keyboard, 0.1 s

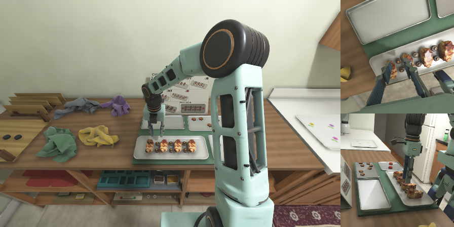R -74 579 467, -1 100 0, 100 1 -8, 40. Base. Camera 1569, 0 68 73, 100 0 0

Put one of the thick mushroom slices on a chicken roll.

> d26 w11 e2
